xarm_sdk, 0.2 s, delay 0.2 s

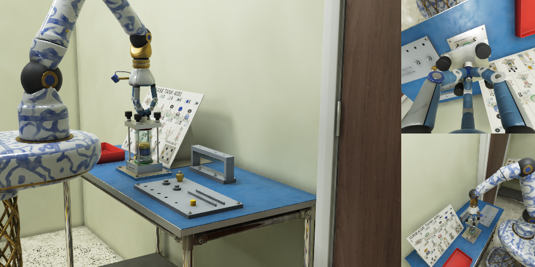R 436 148 210, 0 -1 -100, 75 66 0, 9, tips 0 -11 145, 11 6 145, -12 6 145. Base. Camera -327 -1491 472, 51 84 -19, 85 -52 0
arm.set_servo_cartesian([436.2, 148.3, 210.4, -179.8, 0.2, 131.5])
arm.set_gripper_position(51)
arm.move_thumb(0.0, -11.2, 144.8)
arm.move_index(10.8, 6.3, 145.2)
arm.move_middle(-11.6, 6.2, 145.2)
base.move(0.0, 0.0, 0.0)

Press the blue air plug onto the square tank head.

arm.set_servo_cartesian([436.5, 148.5, 214.2, -179.8, 0.2, 131.4])
arm.set_gripper_position(0)
arm.move_thumb(0.0, -11.3, 143.9)
arm.move_index(9.8, 6.3, 145.3)
arm.move_middle(-10.6, 6.1, 145.4)
base.move(0.0, 0.1, 0.0)
